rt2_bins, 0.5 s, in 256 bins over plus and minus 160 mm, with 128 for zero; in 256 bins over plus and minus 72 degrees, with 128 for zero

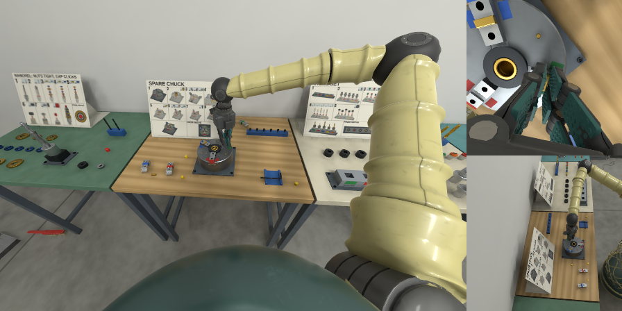R 675 -128 967, 1 1 -100, 21 -98 -1, 7. Base. Head -15 45. Camera 128 -21 1426, 68 -18 -71, -26 -97 0

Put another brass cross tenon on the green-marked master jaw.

0 128 127 128 128 128 128 254 128 128 128 128 128
